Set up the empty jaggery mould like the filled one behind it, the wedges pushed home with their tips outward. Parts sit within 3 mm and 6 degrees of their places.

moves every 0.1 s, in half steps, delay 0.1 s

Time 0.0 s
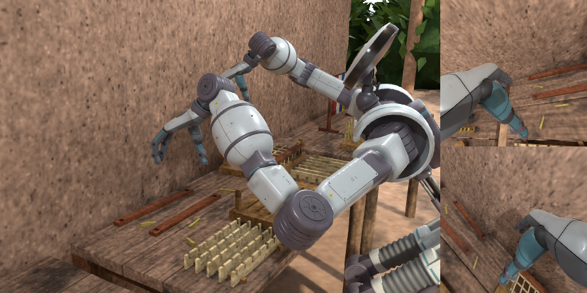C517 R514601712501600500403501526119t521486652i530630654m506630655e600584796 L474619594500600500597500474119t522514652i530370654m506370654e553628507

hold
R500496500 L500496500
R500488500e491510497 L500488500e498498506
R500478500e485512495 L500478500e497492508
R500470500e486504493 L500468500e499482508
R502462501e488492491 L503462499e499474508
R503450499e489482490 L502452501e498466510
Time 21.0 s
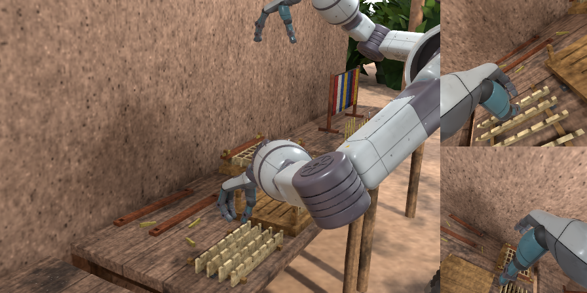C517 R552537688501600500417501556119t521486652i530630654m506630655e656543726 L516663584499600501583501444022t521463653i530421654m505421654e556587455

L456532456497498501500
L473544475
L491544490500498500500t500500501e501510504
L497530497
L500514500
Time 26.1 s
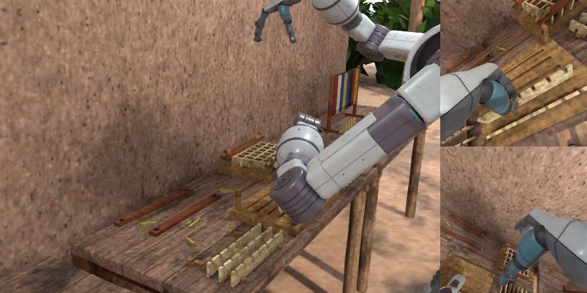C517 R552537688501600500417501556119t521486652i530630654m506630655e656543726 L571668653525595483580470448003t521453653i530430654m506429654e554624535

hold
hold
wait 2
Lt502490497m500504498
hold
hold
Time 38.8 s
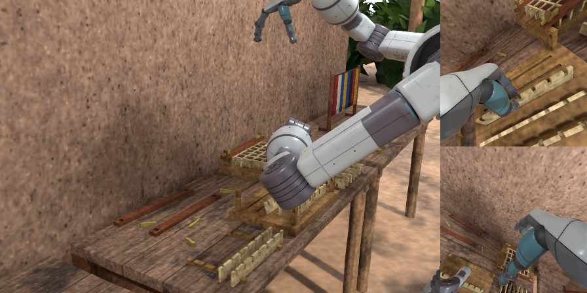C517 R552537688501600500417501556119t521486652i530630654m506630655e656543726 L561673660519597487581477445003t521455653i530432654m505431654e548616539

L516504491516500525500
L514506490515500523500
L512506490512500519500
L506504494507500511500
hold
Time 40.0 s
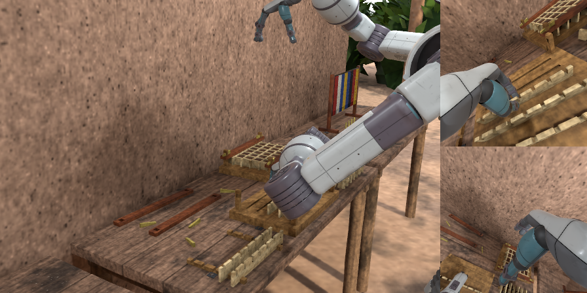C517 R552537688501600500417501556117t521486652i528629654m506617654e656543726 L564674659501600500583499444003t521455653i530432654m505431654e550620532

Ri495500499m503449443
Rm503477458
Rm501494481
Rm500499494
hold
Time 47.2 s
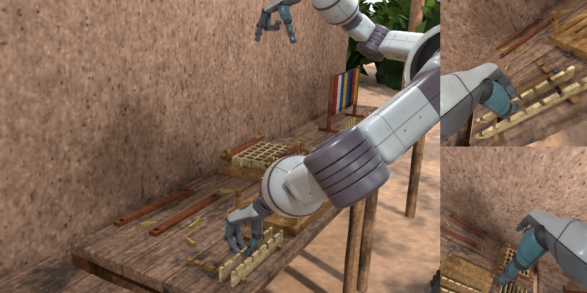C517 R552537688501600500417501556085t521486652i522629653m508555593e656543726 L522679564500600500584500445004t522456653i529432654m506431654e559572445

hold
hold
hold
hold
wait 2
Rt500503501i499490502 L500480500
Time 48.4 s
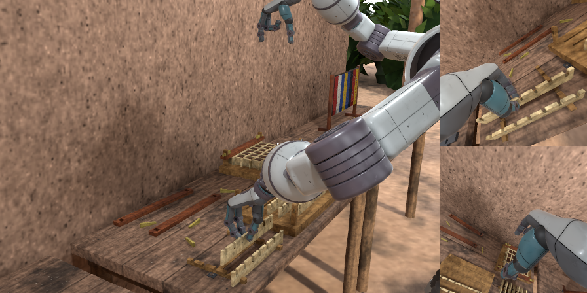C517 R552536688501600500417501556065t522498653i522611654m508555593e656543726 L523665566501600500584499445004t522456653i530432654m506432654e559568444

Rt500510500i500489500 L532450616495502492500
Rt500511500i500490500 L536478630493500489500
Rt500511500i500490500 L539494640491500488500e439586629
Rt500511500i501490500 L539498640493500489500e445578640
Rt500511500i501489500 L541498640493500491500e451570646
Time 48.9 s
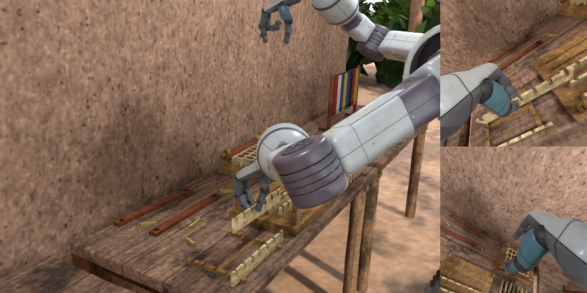C517 R552537688501600500417501556040t522514653i522594654m508555593e656543726 L532656596509599494583490445004t522456653i530432654m506432654e547582464

Rt500510500i501489500 L541502638493500491500e461564648
Rt500510500i501491500 L540500638493500491500e469556650
Rt500510500i500496500 L538500637495500492500e477546651
Rt500510500i500497500 L540502638495500490500e485538652
Rt500501500i500498500 L540502638495500490500e494530651
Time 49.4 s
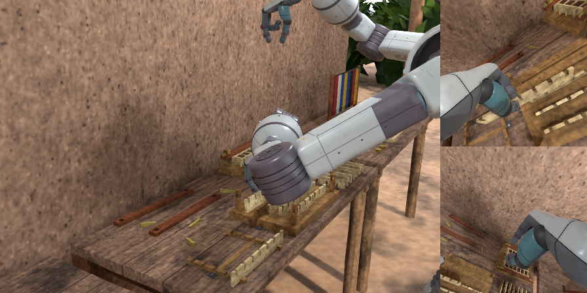C517 R552537688501600500417501556017t522530653i523581655m508555593e656543726 L542656630517598488582480446004t522456653i530432654m506432654e538597502

Rt501508498i502488497m500500497 L538500631495500492500e503522646
Rt500501500i500499500m500499500 L536502624495500492500e509518635
Rt500503500m500500501 L531518603496500494500e515518612
Rt500503499i500499500m500500501 L524536581498500495500
Rt501514496i502487496m500500497 L515550548
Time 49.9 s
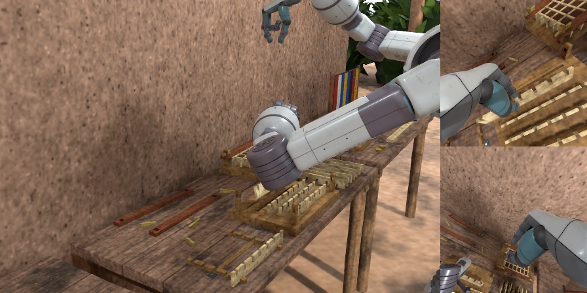C517 R552537688501600500417501556010t522535653i524577654m508554593e656543726 L552658660524595483580470448004t522456653i530432654m506432654e539603538

Rt499501501i499503501m500500501 L506552524
Rt500501501i500501501m500501500 L502544505
Rt499494502i499509502m500500502 L498530499
hold
hold
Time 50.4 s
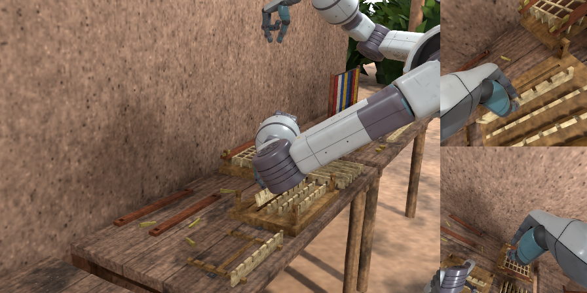C517 R552536688501600500417501556006t522539653i524576654m509554593e656543726 L553669665525595483580470448004t522456653i530432654m506432654e543608545

L500500500
hold
hold
hold
hold
L497508501503500499500
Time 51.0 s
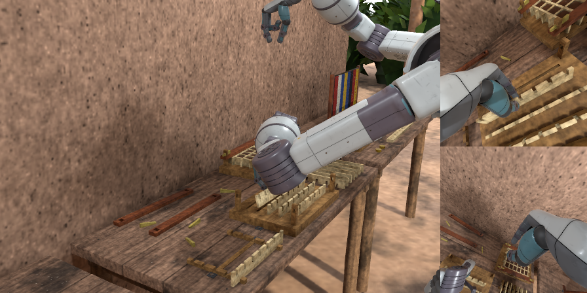C517 R552537688501600500417501556009t521537653i524579655m509554593e656543726 L553669665525595483580470448004t522456653i530432654m506432654e543608544

L496516501505500498500
L494518498
L496512501t500490497m500503499
L497508503
L497506503
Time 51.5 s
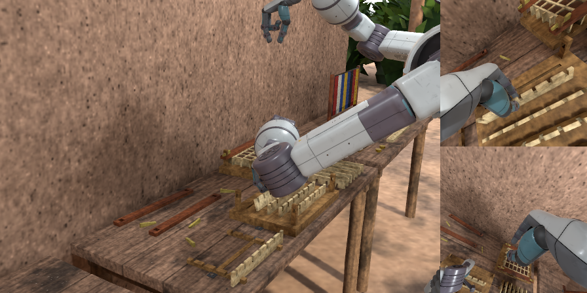C517 R552536688501600500417501556009t521537653i524579655m509554593e656543726 L552672665526595485579470447004t521456653i530432654m506431654e543609543

L496504505502500501500
L498504506503500503500
L506504502509500512500e499500491
L511502498514500520500
L515504493516500525500
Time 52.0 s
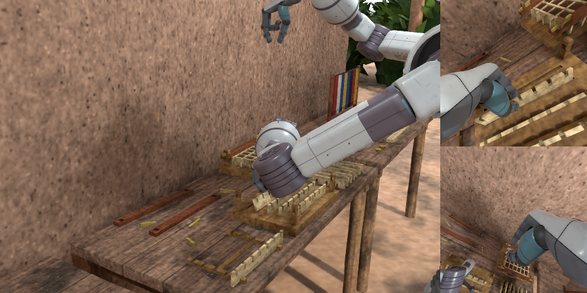C517 R552537688501600500417501556009t521537653i524579655m509554593e656543726 L552673666521597489581476446004t521456653i530432654m506432654e544610543

L518508492516500525500
L516508491513500522500
L512506490512500519500
hold
hold
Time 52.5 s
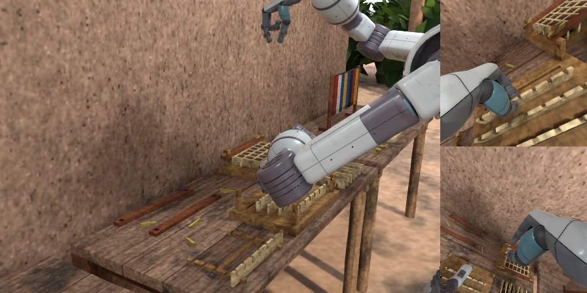C517 R552537688501600500417501556009t521537653i524579655m509554593e656543726 L555674665503600502583499444004t521456653i530432654m506432654e545613536

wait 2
L501504498t500493498i500505498
Lt500498499i500502499m500501499
Lt500501500i500499500m500499500
hold
Li500499500m500499500
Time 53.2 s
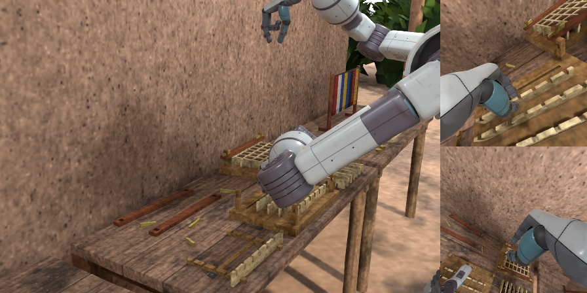C517 R552537688501600500417501556009t521537653i524579655m509554593e656543726 L555674665502600502583499444005t521457653i530432654m506431654e546614536

Lt500501500i500499500m500499500
Lt500503500i500497500m500497500
Lt500508500i500491500m500491500
Li500491500
Lt501504500
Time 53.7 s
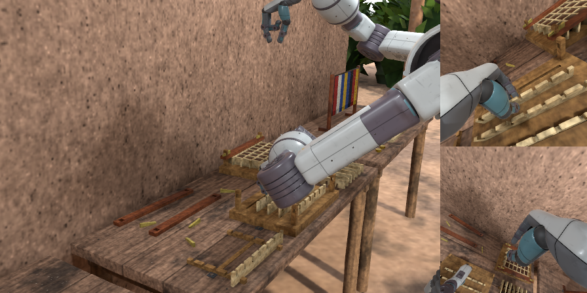C517 R552537688501600500417501556009t521537653i524579655m509554593e656543726 L555674664502600502583499444014t521461653i530427654m505426654e546614536

Lt501500500
L499498502t500498500
L499492502
L500476500
L499460496e486482497
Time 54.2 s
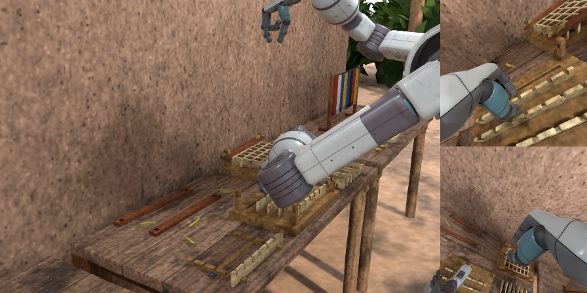C517 R552537688501600500417501556009t521537653i524579655m509554593e656543726 L555674665502600502583499444022t521463653i530421655m505421654e546614536

L496450477e480474480
L488450455
L483468428499500502500
L480486410
L477500387e492476387
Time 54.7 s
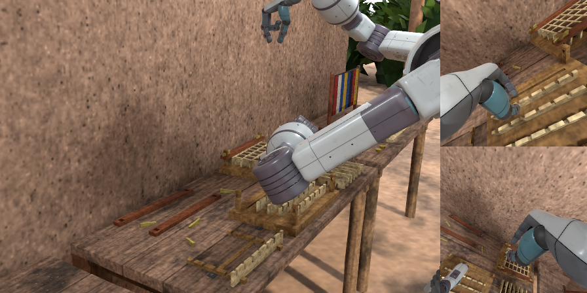C517 R552537688501600500417501556009t521537653i524579655m509554593e656543726 L553663657501600502583500444022t521463653i530421655m505421654e542609528

L474502373e493464372
L469500368e498456363
L470500366498500499500e507456362
L470500366e515448365
L472500366497500501500e520440367
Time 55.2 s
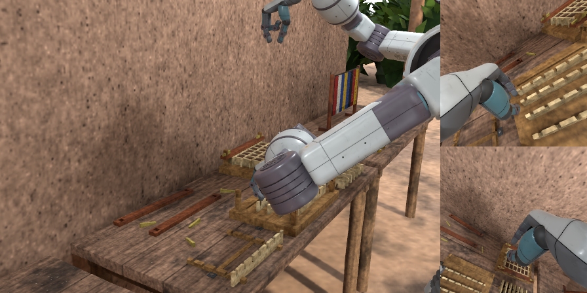C517 R552537688501600500417501556009t521537653i524579655m509554593e656543726 L546663626501600502583500444022t521463653i530421655m505421654e541600496

L472500366e528432370
L472502366e534428372
L470500366500498500500e540420376
L471500368e544416384
L470498372499498502500e549412394
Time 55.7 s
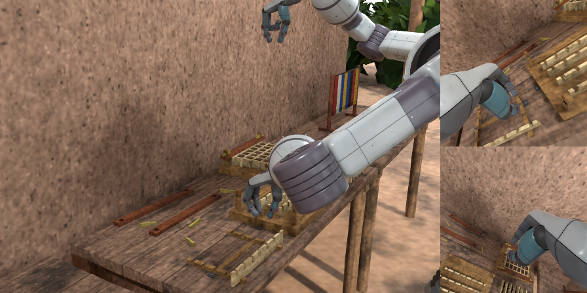C517 R552537688501600500417501556009t521537653i524579655m509554593e656543726 L538663592500600501583501444022t521463653i530421655m505421654e549583463

L474502378e550416408
L476504391e547422423
L481514406
L485530435
L488544462
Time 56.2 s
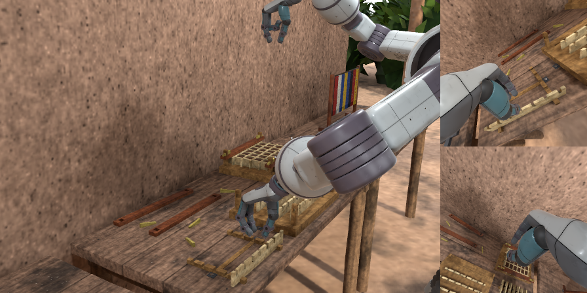C517 R552537688501600500417501556009t521537653i524579655m509554593e656543726 L532664563499600501584501445022t521463653i530421655m505421654e560563441

L495544483
L498532495
L500516500
hold
hold
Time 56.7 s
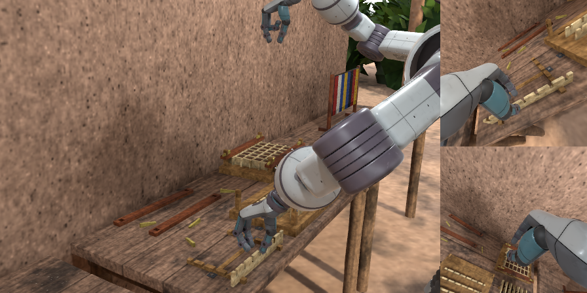C517 R552537688501600500417501556009t521537653i524579655m509554593e656543726 L530673558499600501584501445022t521463653i530421655m505421654e562564440

hold
hold
L499510502i500501500m500502500
L499520502498500499500t500497500i500505500m500505500
L500526500
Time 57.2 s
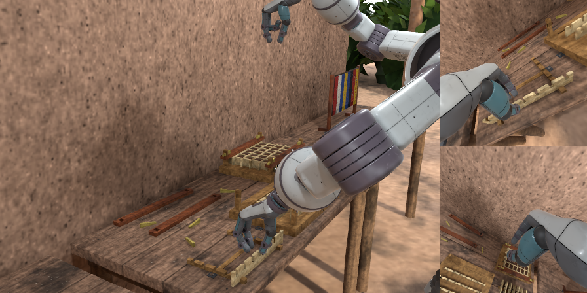C517 R552537688501600500417501556009t521537653i524579655m509554593e656543726 L530674558499600501584501445021t521463653i530421655m505422654e561564440

L501524498t500497500i500505500m500505500
R500500500 L500518500t500497500i500505500m500505500
L500512500i500505500m500505500
Lt500497501i500505500m500505500
Lt500497501i500505500m500505500
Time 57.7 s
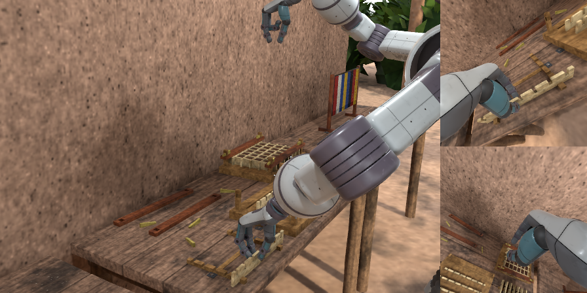C517 R552537688501600500417501556009t521537653i524579655m509554593e656543726 L530679558499600500584500445008t521458653i530430655m505430655e561567442

Lt500501500i500505500m501500500
Lt501496498i500502499m500501499
Lt501491497i500504498m500502498
Lt501486496i500505497m500504498
Lt501488497
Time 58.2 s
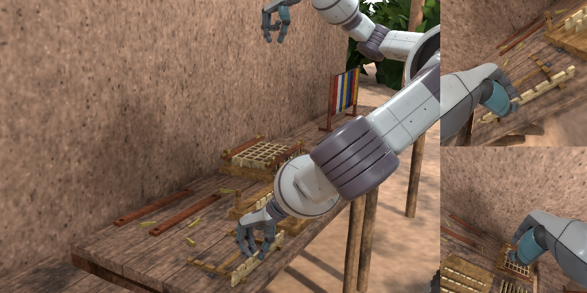C517 R552537688501600500417501556009t521537653i524579655m509554593e656543726 L530679558499600500584501445004t521457653i530432655m506432654e561567442

Li499507497
Lm500505498
L500490500
L500474500
L501450504501500498500
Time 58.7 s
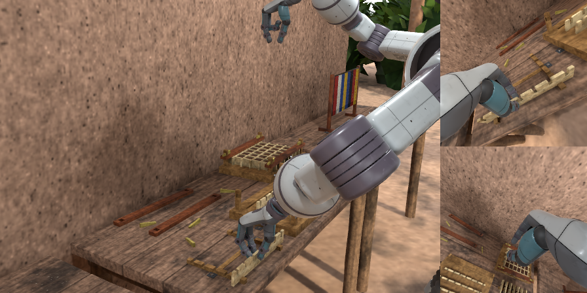C517 R552537688501600500417501556009t521537653i524579655m509554593e656543726 L530678558499600500584501445004t521456653i529432654m505432654e561567442

L502430513499500497500
L505420534
L507418562497500497500
L510436595496500492500e454534556
L510460620495500492500
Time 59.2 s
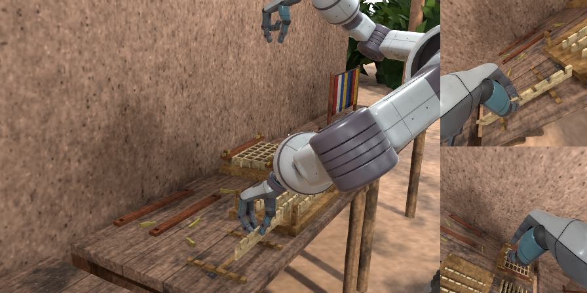C517 R553536688501600500417501556009t521537653i524579655m509554593e656543726 L532660566501600499584498445003t521456653i529432654m505432654e560563442

L512484636495502492500
L514498639493500491500
L514500639495500492500e438576635
L514498637495500492500e445564642
L514498637495500492500e453556642
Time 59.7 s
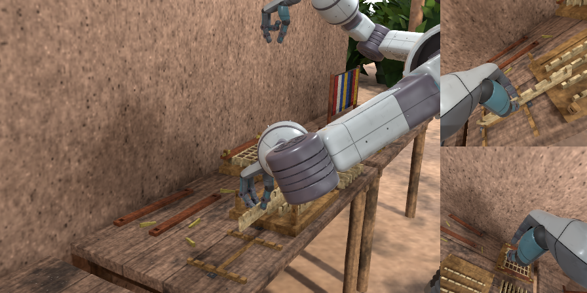C517 R552537688501600500417501556009t521537653i524579655m509554593e656543726 L535657600509599494583489445003t521456653i529432654m505432654e544582469

L516500638495500492500e462550646
L514500637495500492500e470542647
L514500637495500492500e479534647
L514500637496500492500e487528646
L514500637496500494500e494522645
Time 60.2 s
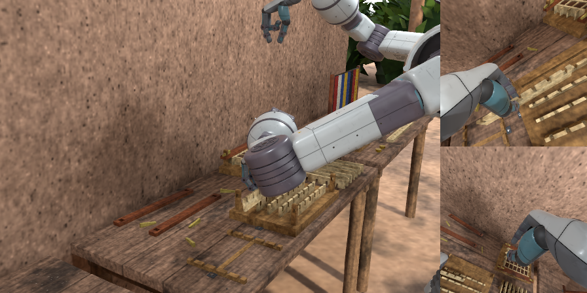C517 R552537688501600500417501556009t521537653i524579655m509554593e656543726 L539656634518598488582479446003t521456653i529432654m505432654e535594506

L514502633496500494500e502516641
L514502626496500494500t500490497e509510633
L512512608498500495500e514510614
L509530586498500495500e519514590
L507548558e519520558
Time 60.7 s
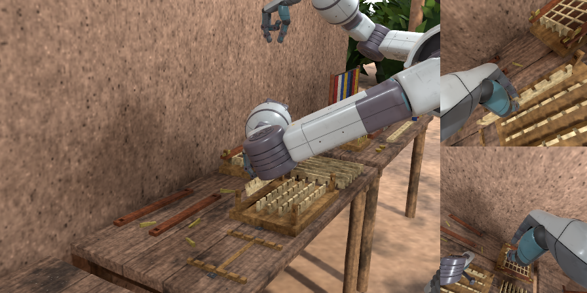C517 R552537688501600500417501556009t521537653i524579655m509554593e656543726 L543658665523596484580472447003t521456653i529432654m505432654e536597541

L504552531
L500546511502500501500
L498536499
L496520499
hold
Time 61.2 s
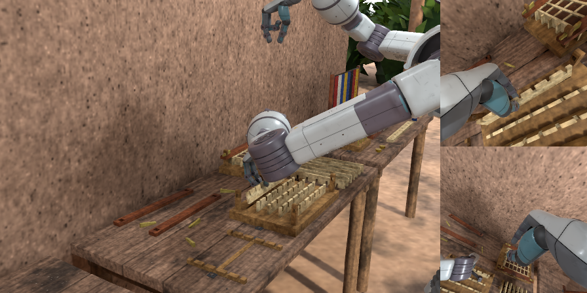C517 R552537688501600500417501556009t521537653i524579655m509554593e656543726 L544668671525595483580470447003t521456653i529432654m505432654e540602550

hold
hold
hold
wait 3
L497510501501504498500
L495518502500506494500
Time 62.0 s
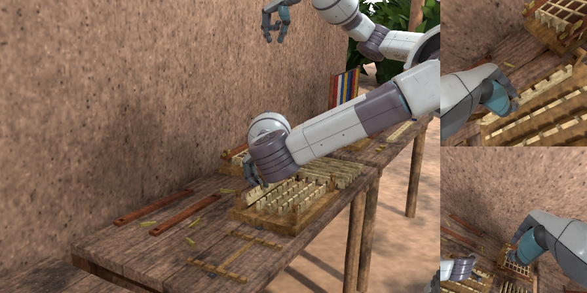C517 R552537688501600500417501556009t521537653i524579655m509554593e656543726 L544669671524596483580471447003t521456653i529432654m505432654e540602550

L495520502
L497512503501502498500
L499506504
L496504505t499490497i500507498m501504498
L496502505
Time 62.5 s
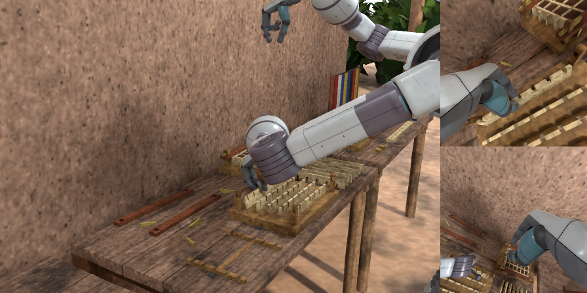C517 R552537688501600500417501556009t521537653i524579655m509554593e656543726 L543673672526595483577468445003t521456653i529432654m505433654e541603550

L498504506503500503500
L503502503508500513500
L511502500513500522500
L515504493516500525500e500508470
L517506489516500525500
